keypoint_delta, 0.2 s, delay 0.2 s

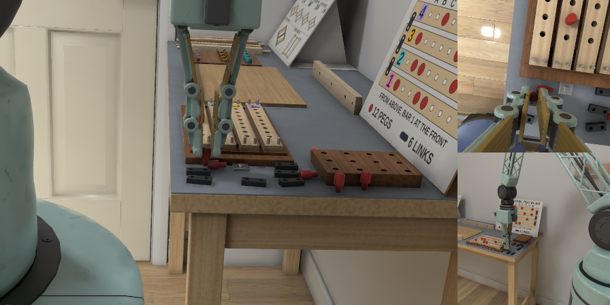R -13 277 888, 0 100 0, 100 0 9, 12. Camera 327, 2 32 95, 100 -6 0

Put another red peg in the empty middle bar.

R503463520513501500488501498
